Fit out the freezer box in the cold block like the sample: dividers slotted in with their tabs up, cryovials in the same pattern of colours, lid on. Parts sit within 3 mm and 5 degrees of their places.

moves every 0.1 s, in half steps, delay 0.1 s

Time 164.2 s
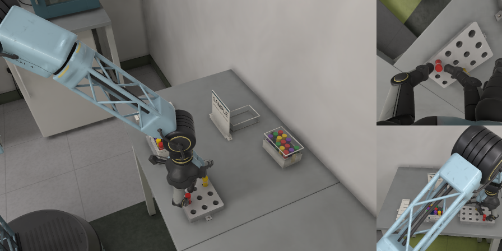C543 R490715401502600505538495592024t500475676i530625657m500522678r470625657e406567393

Rt500505500m500495500
Rm500495500
Rt500505500m500495500
Rt500505500m500495500
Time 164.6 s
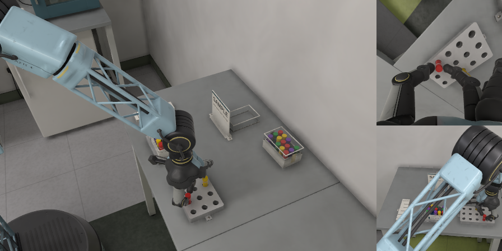C543 R490715401502600505538495592017t500478676i530625657m500519678r470625657e406567393

Rt500501500m500497499
Rt500503499i500496503m500493497r500498502
R500500500t500506497i500493506m500489495r500493506
R500498500i500493506r500492507
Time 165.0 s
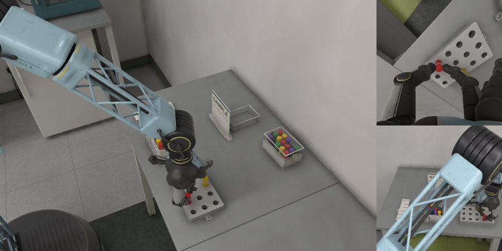C543 R490715401502600505538495592014t500480676i530624658m500517678r470624657e406567393

R500486500t500508497i500492506m500489496r500492507
R500470500i500492506r500492506
R500446500i500492506m500489496r500492506
R501428504i500492505m500488496r500493505
